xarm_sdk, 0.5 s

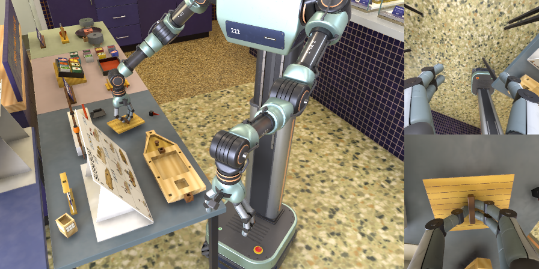R 240 -637 58, -3 0 -100, -98 22 3, 5, tips 0 -11 145, 12 11 146, -12 11 146. L 657 236 302, 0 0 -100, 0 -100 0, 103, tips 0 61 146, 12 -59 147, -12 -59 147. Base. Camera 1178 551 1024, -64 -48 -59, -59 81 -2
right.set_servo_cartesian([240.5, -637.3, 58.1, 178.1, -0.4, -102.5])
right.set_gripper_position(35)
right.move_thumb(0.0, -11.3, 144.7)
right.move_index(11.5, 11.1, 146.1)
right.move_middle(-11.5, 11.0, 146.3)
left.set_servo_cartesian([656.6, 236.2, 302.0, -179.9, 0.1, -0.1])
left.set_gripper_position(693)
left.move_thumb(0.0, 61.0, 145.9)
left.move_index(11.5, -58.8, 146.9)
left.move_middle(-11.5, -58.8, 146.9)
base.move(0.0, 0.0, 0.0)

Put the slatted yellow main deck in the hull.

right.set_servo_cartesian([263.2, -565.8, 116.4, 178.0, 0.0, -83.9])
right.set_gripper_position(0)
right.move_thumb(0.0, 11.3, 132.0)
right.move_index(11.5, -7.0, 137.3)
right.move_middle(-11.5, -7.9, 137.4)
left.set_servo_cartesian([656.5, 236.4, 301.9, -179.9, 0.2, 0.0])
left.set_gripper_position(526)
left.move_thumb(0.0, 47.7, 146.0)
left.move_index(11.5, -44.9, 146.9)
left.move_middle(-11.5, -44.9, 146.9)
base.move(0.0, -0.1, 0.0)
